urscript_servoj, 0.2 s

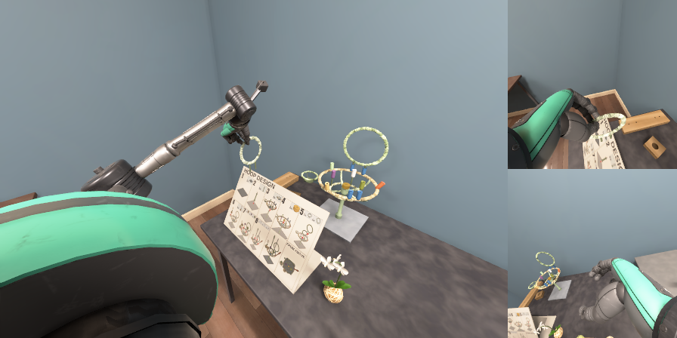R joints 0 63 35 127 93 -66 60, 431 -265 498, 20 81 -55, 97 -23 0, 60, tips 15 9 124, 24 85 125, 7 85 125, -10 40 66, -21 39 60. L joints 22 76 4 109 35 -101 108, 468 554 427, 49 8 -87, 9 -100 -4, 2, tips 15 -40 124, 24 -56 124, 5 -56 125, -10 -43 56, -22 -42 51. Torso joints 304. Base. Head 48 28. Camera 91 68 665, 56 66 -50, 74 -67 -5
servoj([-0.0026, 1.1021, 0.6092, 2.2167, 1.6160, -1.1463, 1.0542]) # right
rq_move(95) # right
set_thumb([0.015, 0.009, 0.124]) # right
set_index([0.024, 0.085, 0.125]) # right
set_middle([0.007, 0.085, 0.125]) # right
set_ring([-0.010, 0.040, 0.066]) # right
set_little([-0.021, 0.039, 0.060]) # right
servoj([0.3810, 1.3284, 0.0634, 1.9016, 0.6172, -1.7684, 1.8843]) # left
rq_move(251) # left
set_thumb([0.015, -0.040, 0.124]) # left
set_index([0.024, -0.056, 0.124]) # left
set_middle([0.005, -0.056, 0.125]) # left
set_ring([-0.010, -0.043, 0.056]) # left
set_little([-0.022, -0.042, 0.051]) # left
set_torso([0.304])
set_base([0.000, 0.000, 0.0000])
set_head([0.8429, 0.4809])

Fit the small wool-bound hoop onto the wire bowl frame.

servoj([-0.0016, 1.1033, 0.6077, 2.2155, 1.6167, -1.1452, 1.0540]) # right
rq_move(94) # right
set_ring([-0.010, 0.041, 0.066]) # right
servoj([0.6692, 1.2439, -0.1817, 1.8936, 0.6051, -1.7630, 1.7951]) # left
rq_move(255) # left
set_thumb([0.017, -0.063, 0.113]) # left
set_index([0.021, -0.043, 0.119]) # left
set_middle([0.005, -0.044, 0.118]) # left
set_little([-0.021, -0.041, 0.052]) # left
set_base([0.000, 0.000, 0.0002])
set_head([0.8415, 0.4802])
